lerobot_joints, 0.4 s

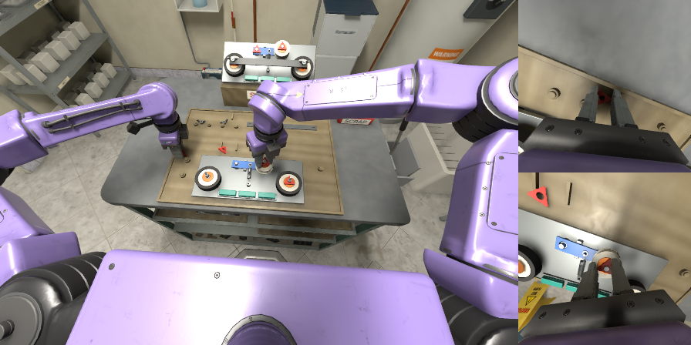R joints 117 17 67 105 91 81 26, 417 12 73, -1 5 -100, 48 -87 -5, 26. L joints 109 63 64 111 -58 -102 1, 465 303 26, -3 13 -99, 98 21 0, 26. Torso joints 726. Base. Head 4 61. Camera 116 5 544, 48 3 -88, 7 -100 0
{"right_j1.pos": 116.7, "right_j2.pos": 17.4, "right_j3.pos": 67.3, "right_j4.pos": 104.9, "right_j5.pos": 90.5, "right_j6.pos": 81.0, "right_j7.pos": 26.0, "right_grip.pos": 28, "left_j1.pos": 108.8, "left_j2.pos": 62.7, "left_j3.pos": 63.5, "left_j4.pos": 111.2, "left_j5.pos": -57.8, "left_j6.pos": -102.0, "left_j7.pos": 0.7, "left_grip.pos": 28, "t1.pos": 726.4, "forward.pos": 0.0, "left.pos": 0.0, "turn_left.pos": 0.0, "pan.pos": 4.1, "tilt.pos": 61.1}

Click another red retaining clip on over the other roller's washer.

{"right_j1.pos": 116.6, "right_j2.pos": 17.5, "right_j3.pos": 67.3, "right_j4.pos": 105.0, "right_j5.pos": 90.4, "right_j6.pos": 80.8, "right_j7.pos": 26.2, "right_grip.pos": 0, "left_j1.pos": 109.1, "left_j2.pos": 63.0, "left_j3.pos": 64.4, "left_j4.pos": 111.6, "left_j5.pos": -56.6, "left_j6.pos": -103.6, "left_j7.pos": 1.4, "left_grip.pos": 0, "t1.pos": 727.4, "forward.pos": 0.0, "left.pos": 0.0, "turn_left.pos": 0.0, "pan.pos": 4.1, "tilt.pos": 61.0}
